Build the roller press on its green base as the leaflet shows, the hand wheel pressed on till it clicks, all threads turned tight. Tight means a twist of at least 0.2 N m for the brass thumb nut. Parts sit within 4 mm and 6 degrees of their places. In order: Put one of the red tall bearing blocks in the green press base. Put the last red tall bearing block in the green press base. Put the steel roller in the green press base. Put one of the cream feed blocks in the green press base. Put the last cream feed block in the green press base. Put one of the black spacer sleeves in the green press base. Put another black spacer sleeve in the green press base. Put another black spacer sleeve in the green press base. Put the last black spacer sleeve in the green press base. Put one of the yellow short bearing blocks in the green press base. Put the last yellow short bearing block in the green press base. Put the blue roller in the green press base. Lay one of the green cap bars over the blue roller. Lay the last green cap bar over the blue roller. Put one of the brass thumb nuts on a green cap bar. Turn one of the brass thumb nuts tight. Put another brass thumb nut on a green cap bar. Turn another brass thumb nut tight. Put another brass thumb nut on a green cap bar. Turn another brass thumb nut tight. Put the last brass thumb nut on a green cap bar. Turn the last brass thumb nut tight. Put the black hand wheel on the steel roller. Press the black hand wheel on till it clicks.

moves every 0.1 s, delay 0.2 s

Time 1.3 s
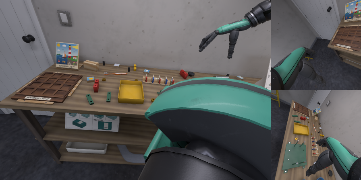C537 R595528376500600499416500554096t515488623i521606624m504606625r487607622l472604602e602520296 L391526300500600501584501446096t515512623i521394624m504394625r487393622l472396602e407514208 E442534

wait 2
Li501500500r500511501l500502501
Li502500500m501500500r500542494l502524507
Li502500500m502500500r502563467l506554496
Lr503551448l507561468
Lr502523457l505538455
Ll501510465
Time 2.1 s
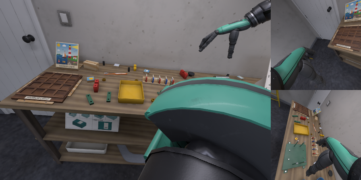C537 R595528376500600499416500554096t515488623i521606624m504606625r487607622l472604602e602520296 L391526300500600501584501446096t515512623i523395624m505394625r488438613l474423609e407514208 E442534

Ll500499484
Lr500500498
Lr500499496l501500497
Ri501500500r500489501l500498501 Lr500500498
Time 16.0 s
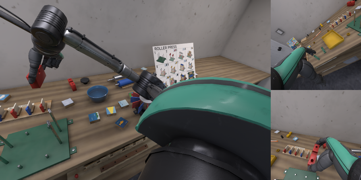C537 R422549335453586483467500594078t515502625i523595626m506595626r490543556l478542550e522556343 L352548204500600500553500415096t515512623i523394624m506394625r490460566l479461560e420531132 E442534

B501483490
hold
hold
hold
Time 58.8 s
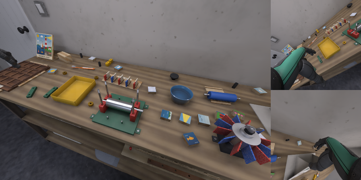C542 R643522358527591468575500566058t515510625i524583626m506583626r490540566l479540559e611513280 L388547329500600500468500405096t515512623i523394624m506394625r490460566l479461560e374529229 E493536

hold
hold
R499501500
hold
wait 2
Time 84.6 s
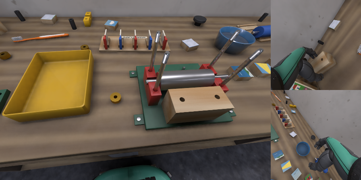C555 R608497333500600500448500585059t515510624i523584625m506584626r490541566l479539559e620515265 L365539359474596505485501401067t515494624i524412625m506412625r490460566l478461560e392532262 E493536

Lt500490500i500505500m500512500
Lt500497499i500502499m500502499
Lt501486498i499506499m500505498r500499498l501500498
Lt502476495i499510498m500509496r500500497
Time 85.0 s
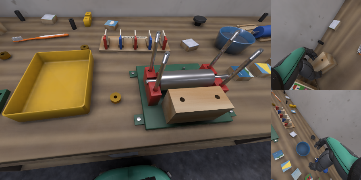C555 R608497333500600500448500585059t515510624i523584625m506584626r490541566l479539559e620515265 L365539359474596505485501401046t515485625i524423626m506424626r490460566l478461560e392532262 E493536

Lt502474494i499511498m500511496r500500497l501500497
Lt502473494i499514498m500514496r500500497
Lr500500497l501500498
Lt501474494r500500497l500500498
Lr500500497l500500498
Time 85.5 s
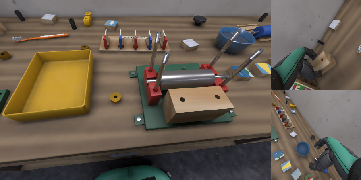C555 R608497333500600500448500585059t515510624i523584625m506584626r490541566l479539559e620515265 L365540359474597505485501401045t516483624i524424625m506423625r490460562l479460557e392532262 E493536

hold
Lr500499497l500499498
hold
hold
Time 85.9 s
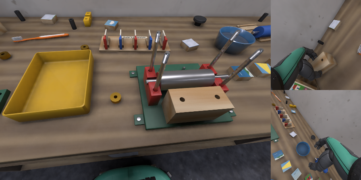C555 R608497333500600500448500585059t515510624i523584625m506584626r490541566l479539559e620515265 L365540359474597505485501401044t515483624i524424625m506424625r490460559l479460554e392532263 E493536

Lt502473494r500499499l500499498
L500497500
L500489500
L503479500r500499499
L512471503
L524470506500499500500
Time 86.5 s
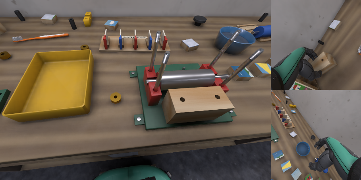C555 R608497333500600500448500585059t515510624i523584625m506584626r490541566l479539559e620515265 L365538359474597505485501401044t515483624i524424625m506424625r490458557l478459551e393531263 E493536

L540472509
L553475510500498500500
L560480506500497501500e512496511
L562484500500497501500
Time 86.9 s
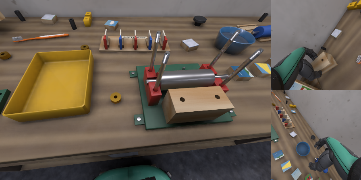C555 R608496333500600500448500585059t515510624i523584625m506584626r490541566l479539559e620515265 L374527361475597505486501401044t515483624i524424625m506424625r490458556l478459551e396526267 E493536

L562491491500497500500
L561496486500497499500
L560499483500497499500
L561499482499497499500
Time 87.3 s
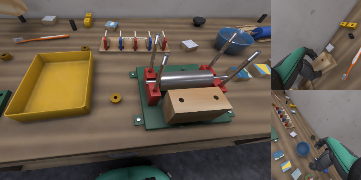C555 R608497333500600500448500585059t515510624i523584625m506584626r490541566l479539559e620515265 L396522362473596504489501401044t515483624i524424625m506424625r490458556l478459551e401527271 E493536

L562499481499497500500
L562498481499497500500
L561498481500497500500e515496511
L561498482t503473494m499513497r499499500e510484508
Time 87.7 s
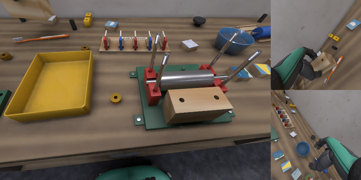C555 R608497333500600500448500585059t515510624i523584625m506584626r490541566l479539559e620515265 L425522354474596503494501400044t515483624i524424625m506424625r490458556l478459551e405531274 E493536

L561498482500498500500e509473507
L562498481500497499500e512467507
L562498481500497499500e516463507
L561498481500497499500e520459506
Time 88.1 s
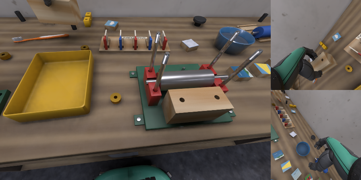C555 R608497333500600500448500585059t515510624i523584625m506584626r490541566l479539559e620515265 L450521347473596502498501400044t516483624i524424625m506424625r490457556l478459551e410525278 E493536

L561499482500497500500e526457505
L562499481e532459504
L562498481500498499500e537457501
L562498481500497499500e542456496
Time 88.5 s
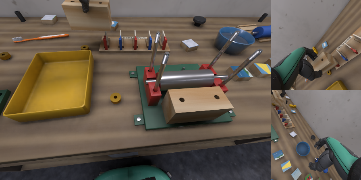C555 R608497333500600500448500585059t515510624i523584625m506584626r490541566l479539559e620515265 L476522339474596500502501400044t516483625i524424625m506424626r490457556l478459551e419509281 E493536

L561498480500497499500e546457492
L560500477500497500500e549465490
L556497471e549470488
L552499464500498499500e544477486
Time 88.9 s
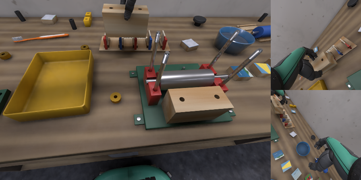C555 R608497333500600500448500585059t515510624i523584625m506584626r490541566l479539559e620515265 L501522331474597499506500400044t516483625i524424625m506424626r490457556l478459551e436491280 E493536

L545499460500498499500e538484487
L538501462500498499500e532491490
L525511472
L514521484500499500500
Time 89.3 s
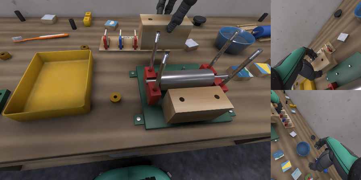C555 R608497333500600500448500585059t515510624i523584625m506584626r490541566l479539559e619515265 L522521318474597498510501400044t516483625i524424625m506424626r490457556l478459551e454481274 E493536

L505524494t501473493
L502521498
L500512500
hold
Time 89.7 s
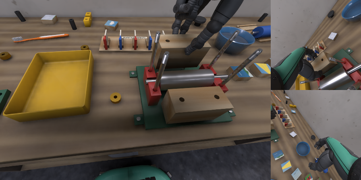C555 R608497333500600500448500585059t515510624i523584625m506584626r490541566l479539559e620515265 L530529310474597498512501401044t516483624i524424625m506424626r490457556l478459551e461482274 E493536

hold
hold
hold
hold
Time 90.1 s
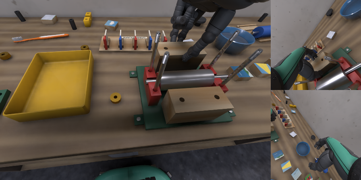C555 R608497333500600500448500585059t515510624i523584625m506584626r490541566l479539559e620515265 L530532310474597498511501401044t516483624i524424626m506424626r490457556l478459551e461484275 E493536

hold
L499498500
Lt500474494m500513496
hold
L500499499
hold
L502501501500501499500
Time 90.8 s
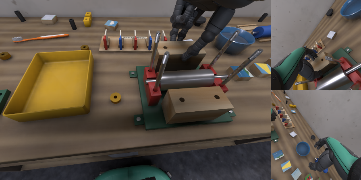C555 R608497333500600500448500585059t515510624i523584625m506584626r490541566l479539559e620515265 L530532310474597498512501401044t515483624i524424626m506424626r490457556l478459551e460484275 E493536

L504504503
L503506504499501499500
L502507502499501499500
L500507500
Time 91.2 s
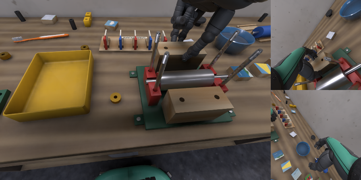C555 R608497333500600500448500585059t515510624i523584625m506584626r490541566l479539559e620515265 L530533310475597498511501401044t515483624i524424626m506424626r490457556l478459551e461484275 E493536

L500508499
L500507499
L500507500e500500500
L500504500
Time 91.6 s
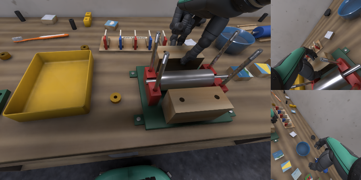C555 R608497333500600500448500585059t515510624i523584625m506584626r490541566l479539559e620515265 L531535311476597497510500400044t515483624i524424626m506424626r490457556l478459551e460486276 E493536

hold
hold
Lt502475494
L500500499t501488498i499506499m500506498
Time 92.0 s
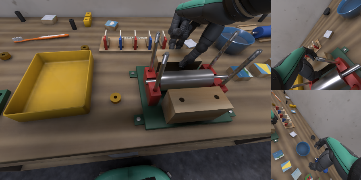C555 R608497333500600500448500585059t515510624i523584625m506584626r490541566l479539559e620515265 L531538311476597497510500400044t515483624i524424626m506424626r490457556l478459551e461486276 E493536

Lt499500500i500499500m500500501
Lt500501500m500499500
Lt500501500i500498500m500498500
Lt500501500i500498500m500498500
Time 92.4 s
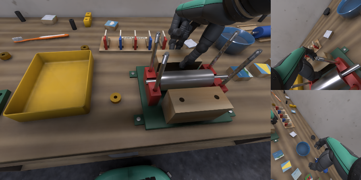C555 R608497333500600500448500585059t515510624i523584625m506584626r490541566l479539559e620515265 L531538311476597497510500400048t515485624i524423626m506423626r490457556l478459551e461486276 E493536

Lt500503500i500497500m500497500
Lt500507500i500494500m500494500r500500503l500501501
Lt500505500r500500504l501502505
Lt500502500i500497500r500501503l501501504
Lr500502506l501501503
Ll500500502
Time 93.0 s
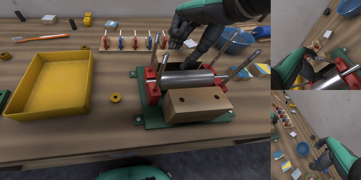C555 R608497333500600500448500585059t515510624i523584625m506584626r490541566l479539559e620515265 L531538311476597497510500400058t515490624i524418626m506418626r490457558l478459551e461486276 E493536

L500499500r500500503
L500495500r500500502l500500502
L500488500
L500484500l501500502
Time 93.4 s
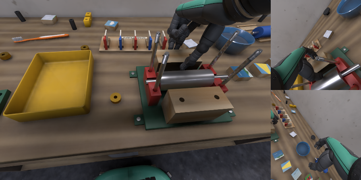C555 R608497333500600500448500585059t515510624i523584625m506584626r490541566l479539559e620515265 L531538311476597497510500400060t515491624i524416626m506416626r490459564l478460556e461486276 E493536

L499483500r500501501
L499487500l501500502
hold
hold
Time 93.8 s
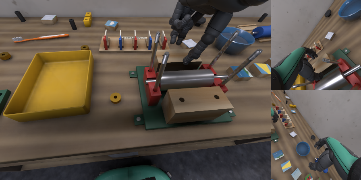C555 R608497333500600500448500585059t515510624i523584625m506584626r490541566l479539559e620515265 L531534311476597497510500400060t515491624i524416626m506416626r490459565l478461558e461485276 E493536

hold
L492499505500501499500t500497500i500503500m500504500
L481498511501503499500t500491500i500509500m500509500
L466497521500505498500t500488500i500512500m500513500e461500504
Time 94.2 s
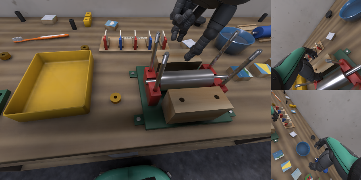C555 R608497333500600500448500585059t515510624i523584625m506584626r490541566l479539559e620515265 L531531311476597497510500400060t515491624i524416626m506416626r490460566l479461560e460484275 E493536

L455496528500507497500t500489500i500506500m500506499e450500502
L448495532500508496500t500497500i500505500m500505500
L447495533500508496500t500497500m500502500
L446497534500508496500t500496499i500505499m500505499l500500499
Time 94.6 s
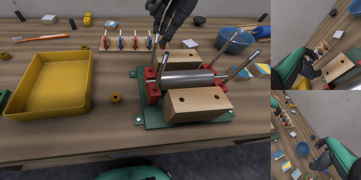C555 R608497333500600500448500585059t515510624i523584625m506584626r490541566l479539559e620515265 L516530320479598499502500400037t515479625i524427626m506427625r490460566l479461560e446484277 E493536

L446498534500508496500t500499500i500501500m500501500l500501500
L446498533499508496500e453515489
L446499533499508497500t500501500e461515489
L446500534500508497500e465517489
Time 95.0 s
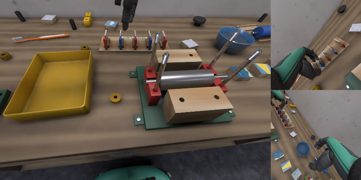C555 R608497333500600500448500585059t515510624i523584625m506584626r490541566l479539559e620515265 L494529334485599501490500401032t515477624i524430625m506430625r490460566l479461559e424490275 E493536

L446501534500508496500l500499500e469519490
L446501534499508496500e474518490
L446503533499509496500e480517493
L446506533499509496500e486518497
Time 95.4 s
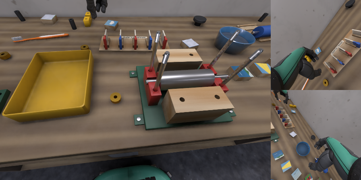C555 R608497333500600500448500585059t515510624i523584625m506584626r490541566l479539559e620515265 L473529348491600502478500402033t515477624i524429626m506429626r490460566l478461560e409497271 E493536

L447506533499508496500e491516499
L449508532499508497500e497515502
L453508529499507497500e502514505
L465506522500506498500e505509507
